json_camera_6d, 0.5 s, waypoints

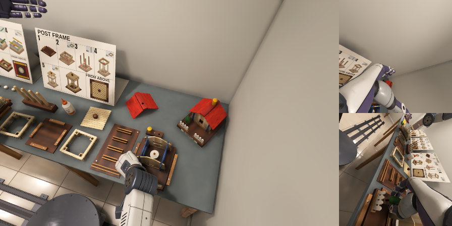R -139 211 695, 18 27 95, -85 -45 29, 20, tips 15 29 124, 24 63 125, 6 63 125, -10 41 61, -22 41 55. L -372 -278 441, 94 30 -18, -32 55 -77, 96, tips 15 12 123, 21 -106 124, 4 -106 125, -13 -107 122, -28 -104 102. Base. Camera 766, 3 -55 -83
{"right": {"position": [-0.139, 0.211, 0.695], "rotation": [-0.505, 0.850, -0.149, -0.845, -0.452, 0.286], "gripper": 0.020, "thumb": [0.015, 0.029, 0.124], "index": [0.024, 0.063, 0.125], "middle": [0.006, 0.063, 0.125], "ring": [-0.010, 0.041, 0.061], "little": [-0.022, 0.041, 0.055]}, "left": {"position": [-0.372, -0.278, 0.441], "rotation": [0.129, -0.783, -0.609, -0.325, 0.547, -0.772], "gripper": 0.096, "thumb": [0.015, 0.012, 0.123], "index": [0.021, -0.106, 0.124], "middle": [0.004, -0.106, 0.125], "ring": [-0.013, -0.107, 0.122], "little": [-0.028, -0.104, 0.102]}, "base": [0.000, 0.000, 0.000]}

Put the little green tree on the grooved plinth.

{"right": {"position": [-0.139, 0.215, 0.702], "rotation": [-0.507, 0.849, -0.150, -0.844, -0.454, 0.286], "gripper": 0.005, "thumb": [0.016, 0.034, 0.123], "index": [0.024, 0.061, 0.125], "middle": [0.006, 0.061, 0.125], "ring": [-0.010, 0.041, 0.061], "little": [-0.022, 0.041, 0.055]}, "left": {"position": [-0.372, -0.278, 0.441], "rotation": [0.129, -0.783, -0.609, -0.324, 0.547, -0.772], "gripper": 0.096, "thumb": [0.015, 0.012, 0.123], "index": [0.021, -0.106, 0.124], "middle": [0.004, -0.106, 0.125], "ring": [-0.013, -0.107, 0.122], "little": [-0.028, -0.104, 0.102]}, "base": [0.000, 0.000, 0.000]}
